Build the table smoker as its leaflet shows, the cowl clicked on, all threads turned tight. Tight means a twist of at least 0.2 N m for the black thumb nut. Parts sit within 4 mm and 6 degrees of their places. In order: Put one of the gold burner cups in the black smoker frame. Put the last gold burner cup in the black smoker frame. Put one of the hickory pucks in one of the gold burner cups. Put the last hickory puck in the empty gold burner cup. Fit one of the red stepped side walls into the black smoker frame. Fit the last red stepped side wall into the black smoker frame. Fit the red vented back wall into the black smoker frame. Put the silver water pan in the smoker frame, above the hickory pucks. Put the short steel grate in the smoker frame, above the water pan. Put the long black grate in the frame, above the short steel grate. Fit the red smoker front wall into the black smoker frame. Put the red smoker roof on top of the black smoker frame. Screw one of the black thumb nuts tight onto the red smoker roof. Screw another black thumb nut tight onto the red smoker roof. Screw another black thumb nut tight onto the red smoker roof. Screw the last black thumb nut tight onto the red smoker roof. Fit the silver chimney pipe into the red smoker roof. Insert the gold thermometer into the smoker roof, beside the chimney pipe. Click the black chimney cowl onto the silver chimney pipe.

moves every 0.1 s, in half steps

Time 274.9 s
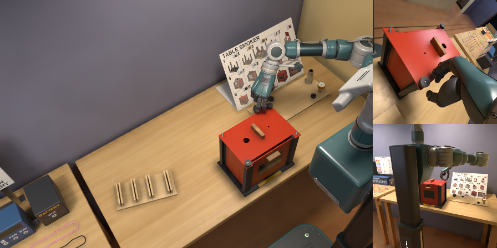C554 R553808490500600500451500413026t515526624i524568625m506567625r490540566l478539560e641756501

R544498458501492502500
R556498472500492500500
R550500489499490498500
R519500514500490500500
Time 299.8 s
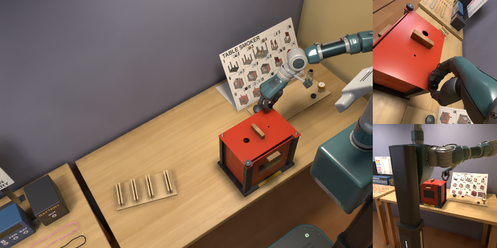C554 R559808488501600500408500460014t507533623i524560624m505564625r490542557l478541551e656738498

R499500498500496500500t517529488
Rt518529488
R497500499
hold
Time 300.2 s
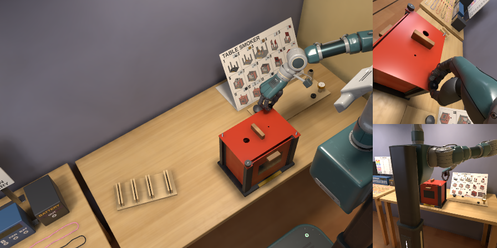C554 R558809488501600499409500458014t508533623i525560624m505564625r490543556l478542550e656738498

Rt518529487r500501500
Rt513521492i498493497m500488495
Rt504506499i499498500m500496499r499500500
R496498498t499500500i500501500m500501500r500499500
R499496498t499499500i500502500m500501500
R499496498t500499500i500503500m500502500
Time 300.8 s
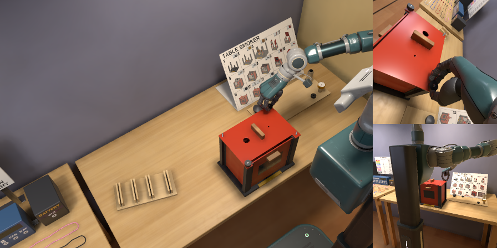C554 R558808488501600500409500458018t508530624i525562624m505565625r490542556l478542550e656738498

R499496498500502500500t501499500i500502500m500502500
Rt502493500i500506500m500506500r500499502l500499501
R501496497t505490500i500511501m501507500r500499504l501498505
R500492496t505492500i499508501m501504500l500499504
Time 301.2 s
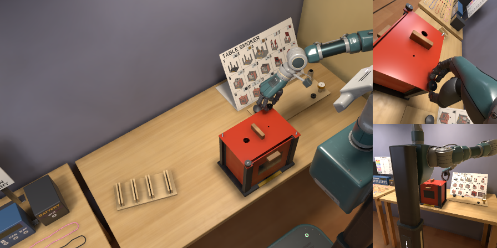C554 R558808489500600499409500459030t510524624i525569624m505570625r490541558l478540552e657737498

R501476497t504497501i499503501r500499507l501498504
R506460501500502500500i499500500r500499505l500499504
R522450517500506500500r500499505l501499504
R542452533500512500500t501500500m500501500l500501503
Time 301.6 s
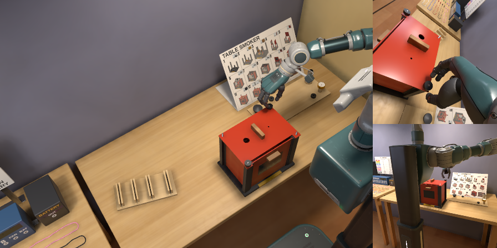C554 R560801490500600499408500461036t514521625i524572625m506572625r490540565l478539558e660735497

R564470552500514500500t501500500l501500502
R577488565500516500500l500500501e574510472
R583498571502516499500e571512469
R581500572502516499500e562516470
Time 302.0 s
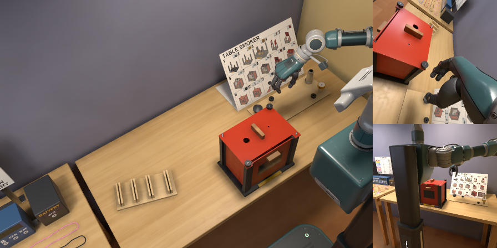C554 R575797503500600500404500472036t515521624i524572625m506573625r490540566l479539559e675737491

R580504570502516499500e559522470
R583506571500518500500e550518471
R582512569499518498500
R580516570502516499500
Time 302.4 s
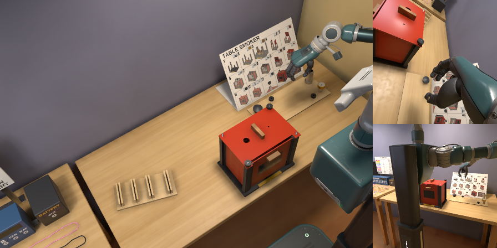C554 R591798516499600499402499482036t515521624i524572625m506573625r490540566l478539559e686741485

R578528567502516499500
R577538565502516499500
R572552561500516500500
R564562556500516500500
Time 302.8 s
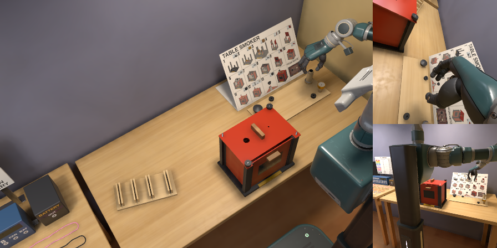C554 R609806532500600500400500495036t515521624i524572625m506573625r490540566l478539559e691745481

R556576547502518499500e498514501
R549586540502518499500e496514505
R539594532502516499500e489518509
R529600524502516499500
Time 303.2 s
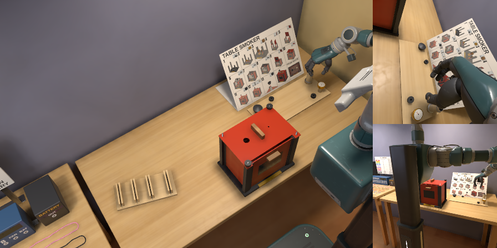C554 R620824542500600499400500508036t515521624i524572625m506573625r490540566l478539559e690748482

R520604516502516499500
R514602510503516501500
R508590505503514501500
R504572500500512500500
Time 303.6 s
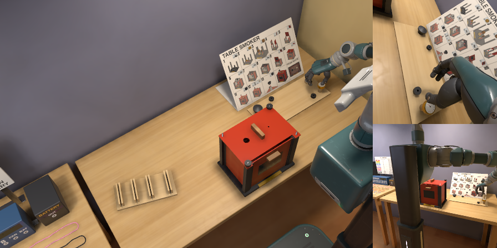C554 R624845545500600500402500518036t515521624i524572625m506573625r490540566l478539559e686755485

R501550497500508500500
R501534497
hold
R498502497
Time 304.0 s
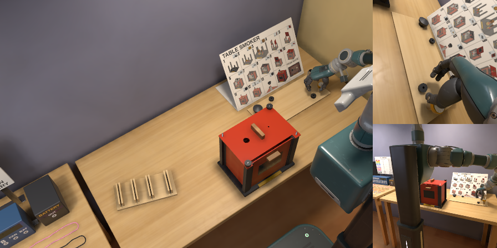C554 R624854545500600500402500522036t515521624i524572625m506573625r490540566l478539559e684759486

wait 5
R501496497
hold
hold
R498500497
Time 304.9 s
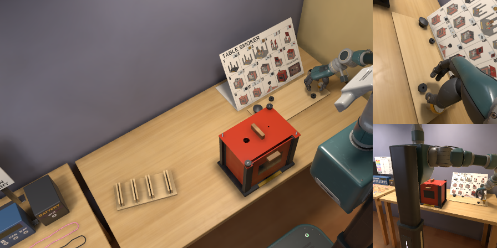C554 R624853545500600500402500522036t515521624i524572625m506573625r490540566l478539559e684759486

R498510494
R499524491
R499538491
R500544493
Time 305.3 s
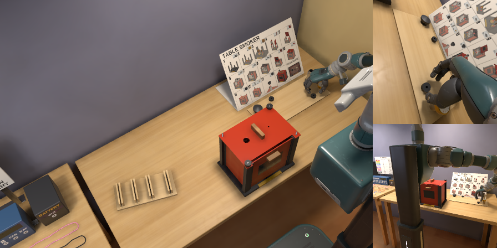C554 R624858544500600500402500522036t515521624i524572625m506573625r490540566l478539559e683761486

R500538496
R500528496
R498512497e496522498
Re499516498
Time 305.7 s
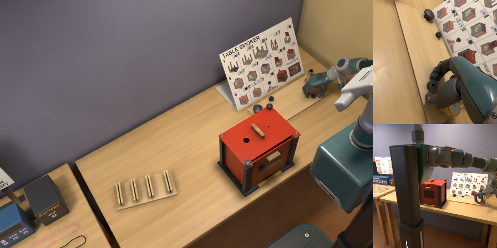C554 R624864544500600500402500522036t515521624i524572625m506573625r490540566l478539559e681766487

R501498497
hold
Rt500503500i500498500m500498500
Rt500509500i500493500m500492500
Rt500512500i500489500m500489500
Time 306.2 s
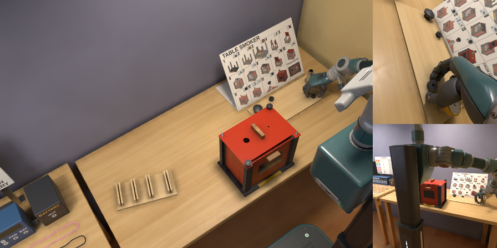C554 R624864544500600500402500522031t515524625i524570625m506570625r490540566l478539559e681766486

Rt500510500i500489500m500489500
Rt501510497i499496499m500496498r500500499l500500499
Rt503524490i498491496m500492495r500500498l501501498
R501496497t505537482i497485493m499486492r500500497l501501497
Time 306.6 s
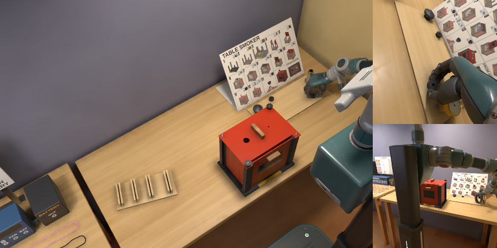C554 R624864544500600500402500522017t515532624i524565625m506564624r490540565l479539559e681766486

R501478497i497482493m499484493r500500497
R500456496i496480492m499483492r500500497l500500498
R498432497501494502500r500500497l500500498
R498416494500486500500i497479492r500500497l500500498
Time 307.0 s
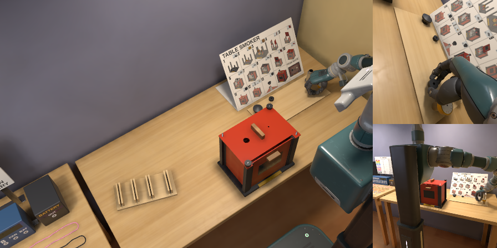C554 R624857544500600500402500520015t516534623i523565625m504563624r490540561l479540556e684762485

R495400489500482500500t503533483r500500497l501501498e522458491
R492392484500480500500
R489390476500478500500i496482493r500501498l500501498
R486392466499478498500
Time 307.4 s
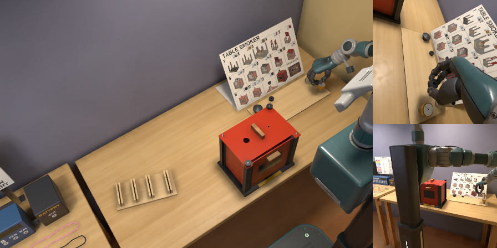C554 R623835541500600501400499506013t517535623i526563625m504563624r490540559l479541553e690754482

R479398456499480498500
R473404446500480500500t501532484r499501498l500501498
R467414433500478500500
R463424424500478500500t501531485
